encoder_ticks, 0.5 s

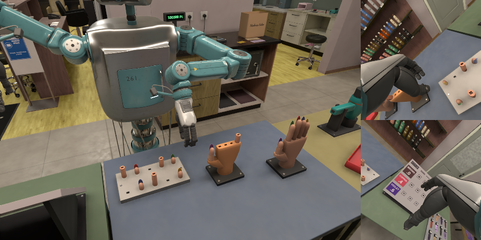R joints 43 127 -22 123 113 -53 19, 375 -426 1157, 0 0 -100, 100 0 0, 96, tips 15 -12 123, 21 106 124, 4 106 125. L joints 88 25 -83 109 46 -91 82, 517 55 971, 0 0 -100, -100 -1 0, 28, tips 15 -25 124, 21 -68 125, 4 -68 126. Torso joints 289. Base. Camera 1043 -162 1431, -78 30 -56, 36 93 -1
2534,3488,1802,3449,3337,1447,2261,96,15,-12,123,21,106,124,4,106,125,3048,2331,1108,3291,2566,1014,2975,28,15,-25,124,21,-68,125,4,-68,126,289,0,0,2048

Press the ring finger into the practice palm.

2533,3487,1800,3451,3335,1450,2262,96,15,-12,123,21,106,124,4,106,125,2998,2104,1042,3159,2488,988,3082,29,15,-24,124,21,-68,125,4,-69,126,291,0,0,2048
